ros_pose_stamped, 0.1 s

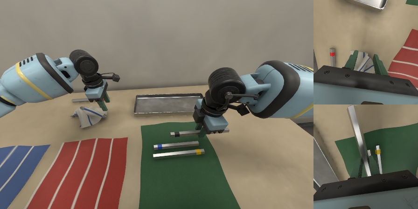R 432 -168 934, 1 1 -100, -99 -10 -1, 21. L 579 247 939, 8 0 -100, -99 -9 -8, 45. Base. Head 0 43. Camera 207 0 1286, 73 0 -68, 0 -100 0
right_pose: {position: {x: 0.4316, y: -0.1679, z: 0.9340}, orientation: {x: -0.743, y: 0.669, z: -0.001, w: 0.005}}
right_gripper: {position: 0.0207}
left_pose: {position: {x: 0.5790, y: 0.2467, z: 0.9391}, orientation: {x: -0.739, y: 0.672, z: -0.027, w: 0.028}}
left_gripper: {position: 0.0446}
base: {forward: 0.0000, left: 0.0000, turn_left: 0.000}
head: {pan: -0.001, tilt: 0.752}

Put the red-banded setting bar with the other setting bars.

right_pose: {position: {x: 0.4237, y: -0.1429, z: 0.9350}, orientation: {x: -0.743, y: 0.669, z: 0.000, w: 0.006}}
right_gripper: {position: 0.0000}
left_pose: {position: {x: 0.6086, y: 0.2856, z: 0.9371}, orientation: {x: -0.738, y: 0.672, z: -0.037, w: 0.043}}
head: {pan: -0.001, tilt: 0.755}
